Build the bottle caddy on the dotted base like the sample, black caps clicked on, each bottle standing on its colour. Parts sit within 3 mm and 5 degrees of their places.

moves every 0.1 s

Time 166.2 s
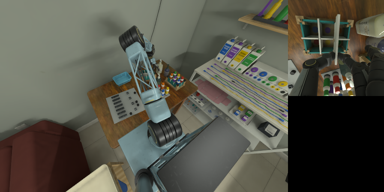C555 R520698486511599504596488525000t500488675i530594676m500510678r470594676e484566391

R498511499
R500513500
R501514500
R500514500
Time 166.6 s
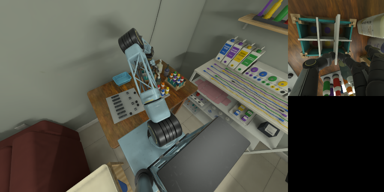C555 R520703486513599504596487525000t500488675i530594676m500510678r470594676e483569392

R500513500
R500511500
R500507500
hold
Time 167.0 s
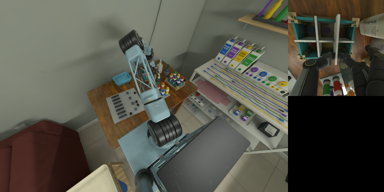C555 R520707486513599504596487525000t500488675i530594676m500510678r470594676e483572393

hold
hold
R500501500
R500503500
R500505499
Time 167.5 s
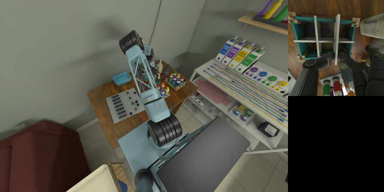C555 R520708486513599504596487525000t500488675i530594676m500510678r470594676e483572393

R500506499
R500506500
R500506500
R500506500
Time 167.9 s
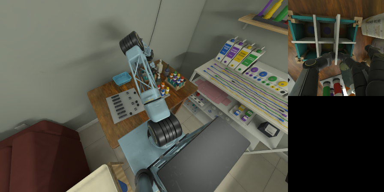C555 R520710486513599504596487525000t500488675i530594676m500510678r470594676e483574394

R500506500
R500505500
R500505500t500533480m500448458
R500505500
